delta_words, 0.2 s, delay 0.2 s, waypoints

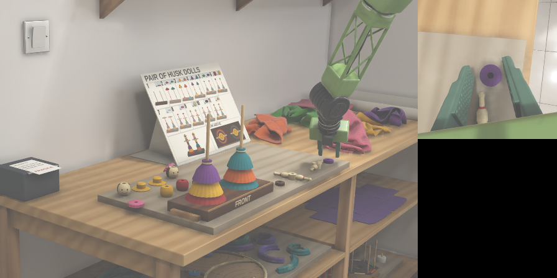R 388 546 2062, 16 80 58, 96 0 -26, 40. Camera 1389, 1 24 97, 100 -3 0

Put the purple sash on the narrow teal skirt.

R down 16 tipaway 0
